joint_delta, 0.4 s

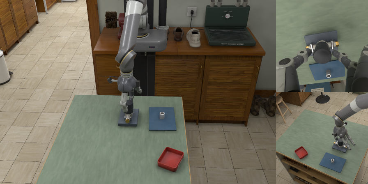R joints -9 38 -14 104 2 46 168, 603 -20 98, -1 0 -100, -97 23 1, 64, tips 0 -45 176, 30 122 159, 0 42 178, -30 122 159. Torso joints 828. Camera 1872 132 996, -84 -7 -54, -6 100 -2

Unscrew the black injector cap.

R484500482503517501486491t500505500i500503498m500495500r500503498
